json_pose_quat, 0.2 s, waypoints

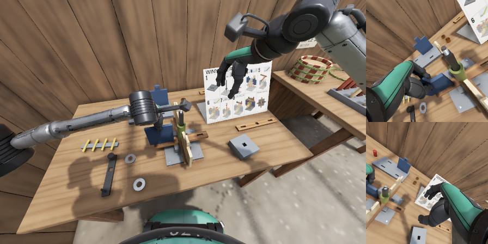R 468 -128 340, -1 6 -100, 97 23 1, 52, tips 15 13 124, 23 80 126, 7 80 126, -10 41 65, -22 39 59. L 436 102 181, 0 0 -100, -97 -23 0, 3, tips 14 -36 124, 24 -54 126, 7 -54 125, -10 -43 56, -22 -42 51. Base. Head 1 42. Camera 134 1 560, 66 1 -75, 2 -100 0
{"right": {"position": [0.468, -0.128, 0.340], "rotation": [0.022, -0.618, -0.785, -0.021], "gripper": 0.052, "thumb": [0.015, 0.013, 0.124], "index": [0.023, 0.080, 0.126], "middle": [0.007, 0.080, 0.126], "ring": [-0.010, 0.041, 0.065], "little": [-0.022, 0.039, 0.059]}, "left": {"position": [0.436, 0.102, 0.181], "rotation": [0.000, 0.785, -0.620, -0.002], "gripper": 0.003, "thumb": [0.014, -0.036, 0.124], "index": [0.024, -0.054, 0.126], "middle": [0.007, -0.054, 0.125], "ring": [-0.010, -0.043, 0.056], "little": [-0.022, -0.042, 0.051]}, "base": [0.000, 0.000, 0.000], "head": [0.015, 0.736]}

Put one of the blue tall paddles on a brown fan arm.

{"right": {"position": [0.468, -0.132, 0.346], "middle": [0.006, 0.080, 0.126], "little": [-0.021, 0.039, 0.059]}, "left": {"position": [0.436, 0.102, 0.179], "rotation": [0.001, 0.784, -0.621, -0.003], "gripper": 0.000, "thumb": [0.016, -0.048, 0.119], "index": [0.022, -0.047, 0.123], "middle": [0.006, -0.048, 0.122]}}
